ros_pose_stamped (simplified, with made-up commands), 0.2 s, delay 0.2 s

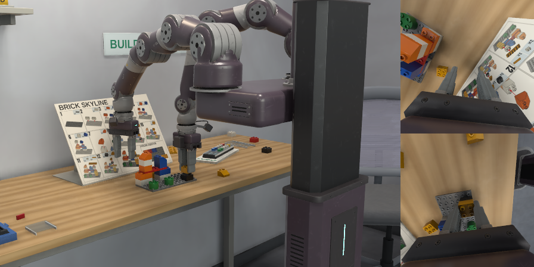R 416 -33 828, -1 0 -100, -100 1 1, 31. L 598 98 867, 0 0 -100, 92 38 0, 46. Base. Camera -775 1046 1261, 71 -68 -19, -69 -72 -1
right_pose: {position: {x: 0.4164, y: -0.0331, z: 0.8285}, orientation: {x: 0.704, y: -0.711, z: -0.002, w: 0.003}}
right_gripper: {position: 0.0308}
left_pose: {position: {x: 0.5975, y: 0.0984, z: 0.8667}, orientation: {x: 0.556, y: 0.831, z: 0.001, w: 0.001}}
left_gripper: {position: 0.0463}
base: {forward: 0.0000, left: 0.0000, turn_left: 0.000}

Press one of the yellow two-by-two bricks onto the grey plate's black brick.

right_pose: {position: {x: 0.4174, y: -0.0307, z: 0.8222}, orientation: {x: 0.703, y: -0.711, z: -0.002, w: 0.003}}
right_gripper: {position: 0.0000}
left_pose: {position: {x: 0.5974, y: 0.0987, z: 0.8667}, orientation: {x: 0.556, y: 0.831, z: 0.001, w: 0.001}}
base: {forward: -0.0001, left: 0.0001, turn_left: 0.000}
